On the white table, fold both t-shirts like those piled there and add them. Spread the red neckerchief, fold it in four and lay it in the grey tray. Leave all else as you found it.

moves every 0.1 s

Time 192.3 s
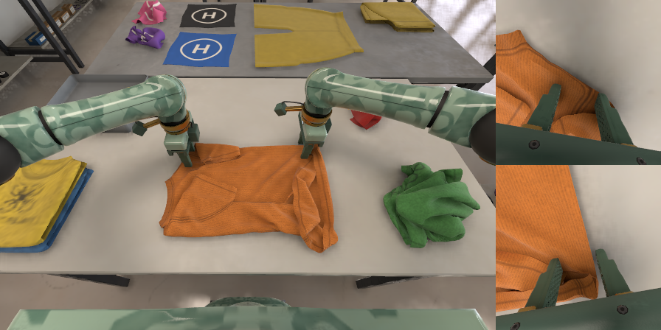C557 R540627345501600501499499600044e591554296 L457626337501600500500500600045e402561291 E500556

L500500500500499500497
R500500500
R500501500 L500501499
R500503500 L500502499
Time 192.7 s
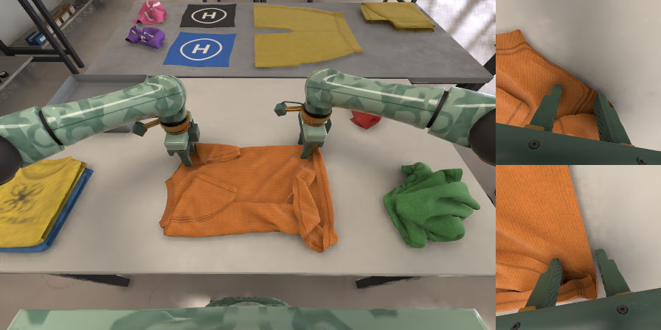C557 R540628345501600501499499600044e591554296 L457627338501600500499500600042e402561291 E500556

R500503499 L500503499
R500503499 L500504500
R500504500 L500504500500501500503
L500504500
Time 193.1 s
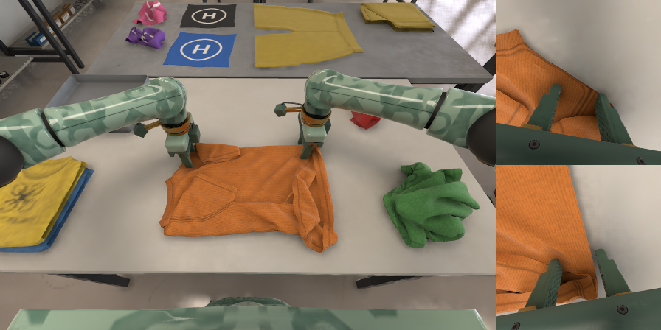C557 R540628345501600500499500600044e590555297 L457628338501600500500500600044e402562292 E500556

L500504500500500500497
hold
R500503500
L500503500
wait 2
L500503500500500501503
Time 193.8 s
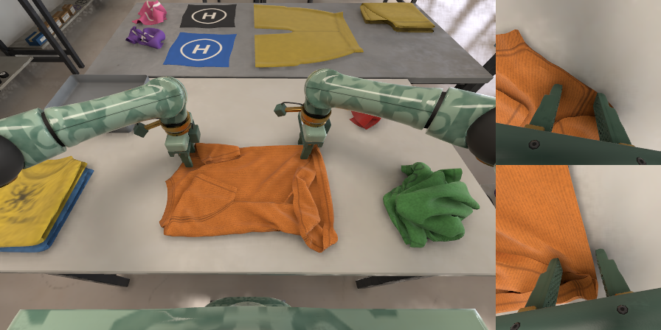C557 R540628345501600500499500600044e590555297 L457628338501600500500500600042e402562292 E500556

R500503499500500501492 L500503500500500501496
hold
R500503500
hold
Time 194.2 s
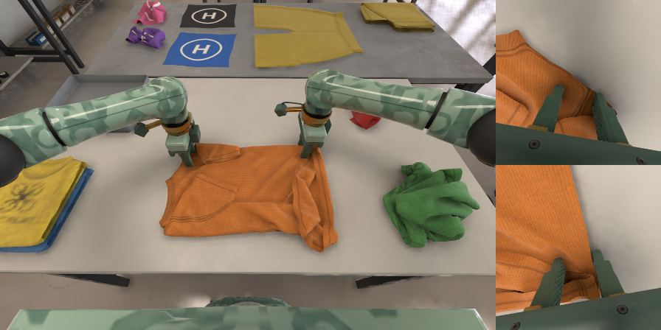C557 R540628345500600500500500600036e590555297 L457628338500600500500500600038e402562292 E500556

R500503500501500500493 L500503500500500500493
hold
hold
hold
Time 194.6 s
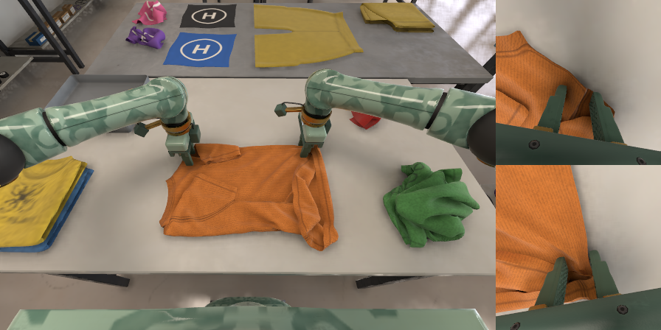C557 R540628345500600500500500600029e590555297 L457628338500600500500500600031e402562292 E500556

R500503500500500500494 L500503500500500500494
hold
hold
hold
R500503501501500500494 L499503500500499500493
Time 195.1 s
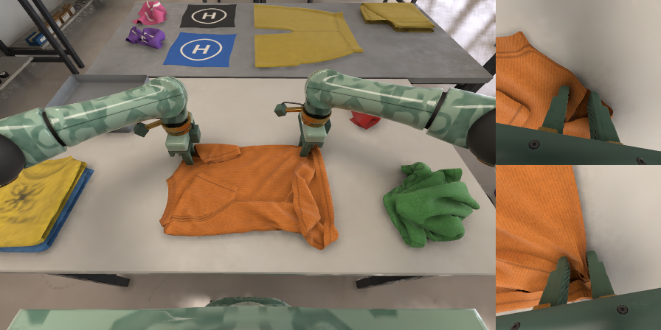C557 R540628345500600500500500600023e590555297 L457628338500600500500500600025e402562292 E500556

hold
hold
R500504500
R500503500500500500494 L500504500500500500494
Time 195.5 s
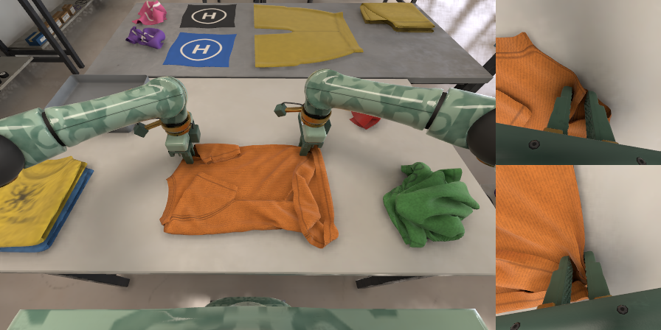C557 R540628345500600500500500600012e590555297 L457628338501600500499500600012e402562292 E500556

hold
R500503501500500500496 L500503500500500500495
hold
R500504501501500500495 L499503500500500500495
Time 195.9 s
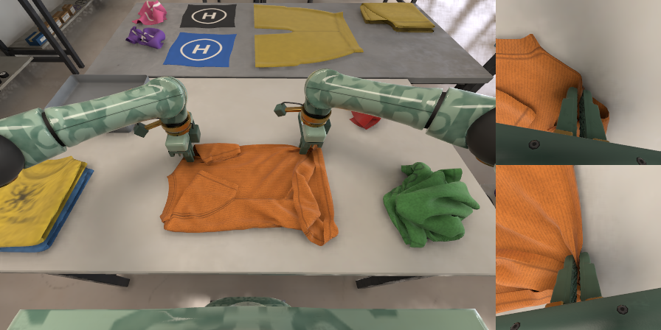C557 R540628345500600500500500600004e590555297 L457628338501600500499500600004e402562292 E500556

hold
R501503500
hold
L499504499
hold
L499504500500500501500
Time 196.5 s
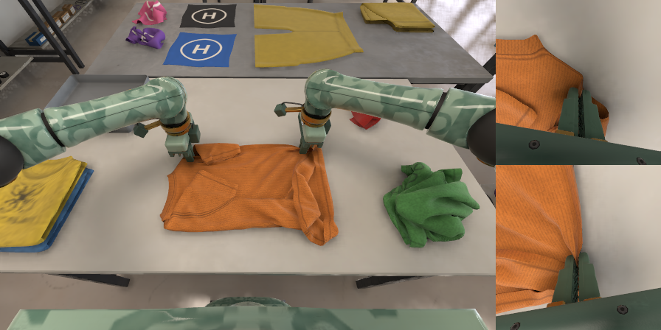C557 R540628345500600501500499600004e590555297 L457628338501600500499500600003e402562291 E500556

hold
hold
R500496500501500500500 L499496500501500500500
R501487501502499500500 L499488500503500501500
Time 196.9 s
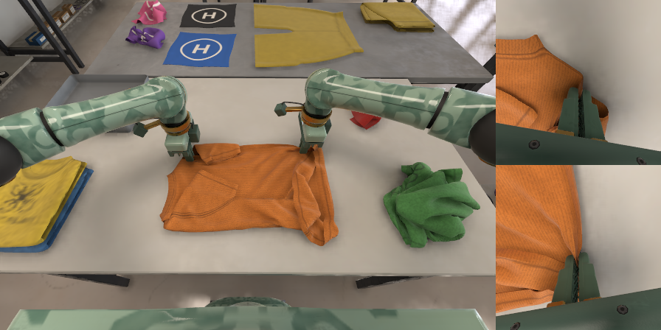C557 R540627345500600501500499600004e591555296 L457626338501600501499499600003e402561291 E500556

R501481501503499500500 L499482501504500501500
R500478500503500500500 L499479500503500500500
R500477500503500500500 L499478500503501500500
R500477501503500500500 L499478501503501501500
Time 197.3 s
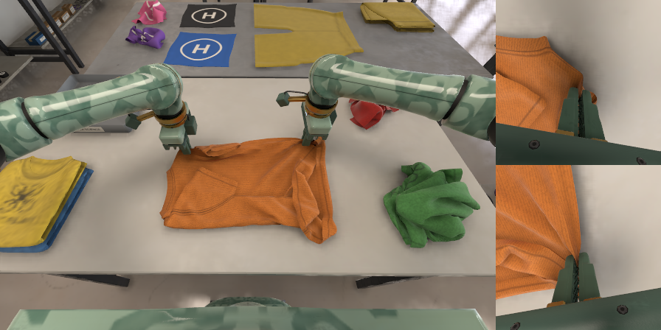C557 R540618345500600506499494600004e594550296 L456618338500600507500493600003e399557291 E500556

R500477501504500500500 L500478501504500501500
R500476501505500500500 L500477502505500500500
R500475501505500500500 L499476502506500500500
R499475502505500500500 L498475504506500500500
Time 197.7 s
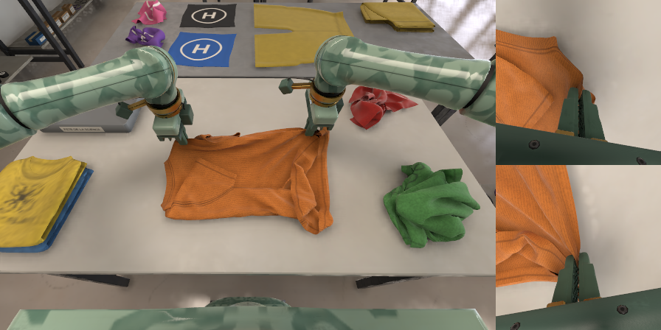C557 R540608346500599513500487599004e597545295 L456608339500599514500486599003e397553291 E500556

R498474503506500500500 L498475505506500500500
R498473503507499500500 L498474506506500500500
R498471504507500500500 L498473507507500500500
R498471505507500500500 L498473508507500500500
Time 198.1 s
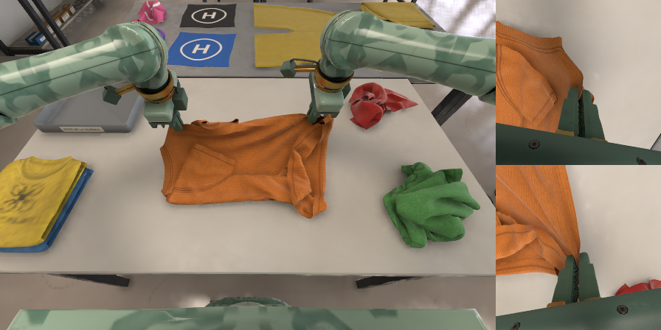C557 R539596348500597522500478597004e598540295 L455597342500597523500477597003e394547291 E500556

R498471505507500500500 L498472509507500500500
R497471506507500500500 L497472510507500500500
R497470506507500500500 L497472510508500500500
R497470506507500500500 L497472510508500500500
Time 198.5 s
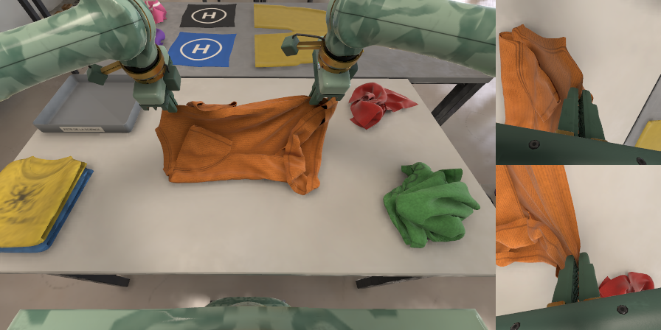C557 R538584351500595532499468595004e599534295 L454586346500594533500467594003e393542290 E500556

R497470507507500500500 L497471511508500501500
R497470508507500500500 L497472512508500501500
R497470508508500500500 L497472512508500500500
R498470509508500500500 L496472512508500500500
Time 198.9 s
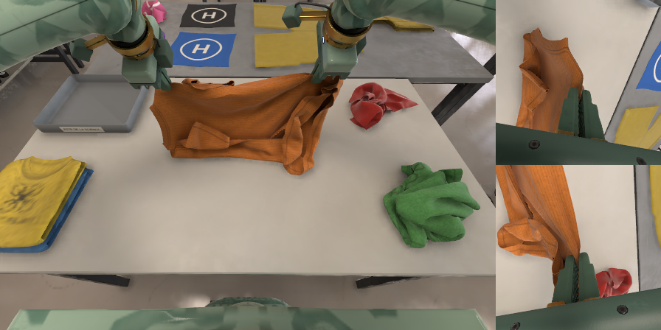C557 R537573354500592540499460592004e599528294 L453575351499591542500458591003e393538290 E500556

R498470510508500500500 L497472513509500500500
R498470511509500500500 L497472514509500500500
R498471513509500500500 L497473516509500500500
R497471514509500500500 L498474517508500500500
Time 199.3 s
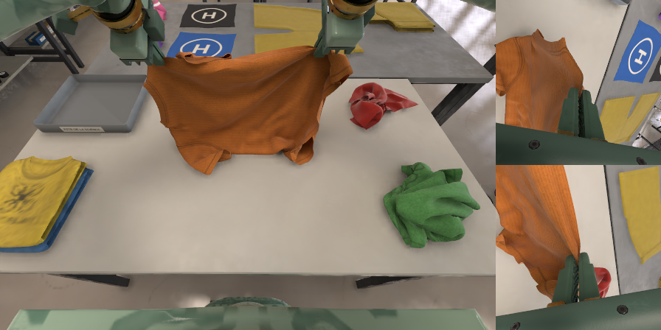C557 R536559360500585552499448585004e598524294 L452563358499584554500446584003e393534291 E500556

R497471515509500500500 L498474517508500500500
R497471516509500500500 L498473517509500500500
R498472517509500500500 L497474518509500500500
R498472517509500500500 L497474518509500500500
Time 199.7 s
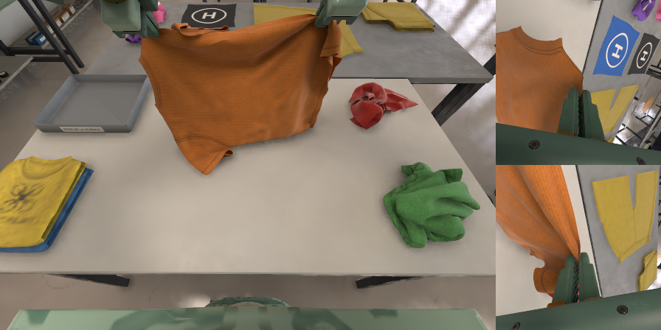C557 R535548367500578562499438578004e595521295 L451552366500578563500437578003e394532292 E500556

R497472517508500500500 L498475518509500500500
R497473516508500500500 L498475517508500500500
R497474516508500500500 L497475516508500500500
R498474515509500500500 L498475516508500500500
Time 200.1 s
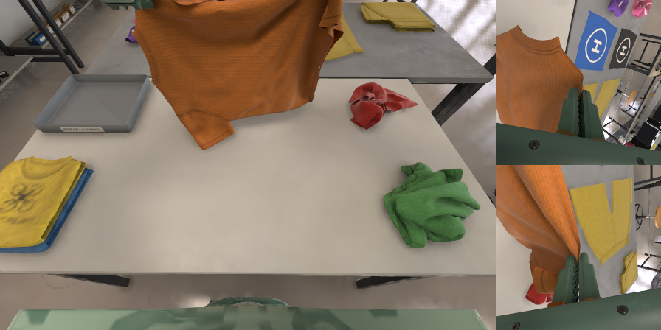C557 R533537374500571570499430571004e591518296 L450542373500570571500429570003e396530293 E500556

R498474514509500500500 L498475515508500500500
R498474514508500501500 L498475514508500500500
R498475513507500500500 L498477514508500500500
R498475513507500500500 L498478514508500500500
